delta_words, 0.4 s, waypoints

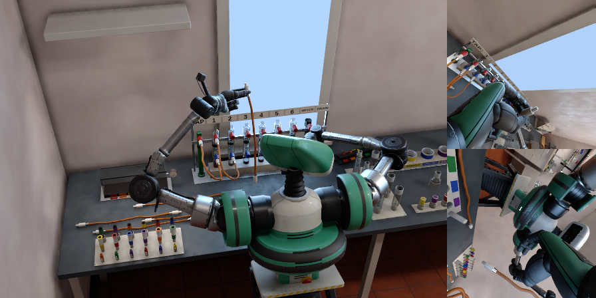R 211 1277 1506, -96 15 -26, 26 0 -97, 37, tips 15 21 125, 23 73 126, 7 73 125, -10 40 66, -21 39 59. L 62 960 1552, 94 -3 35, 27 -56 -78, 9, tips 13 -30 125, 25 -53 126, 6 -54 125, -10 -43 56, -22 -42 51. Base. Camera 1520, -1 62 79, 100 2 0

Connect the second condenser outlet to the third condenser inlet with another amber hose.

R left 8 down 5 near 1 tipnear 1 close 1t500500500i500500500m500500500r500500500l501500499 L right 0 tipaway 0 close 9t505474491i496512495m499510495r500500500l501501501 B500500500
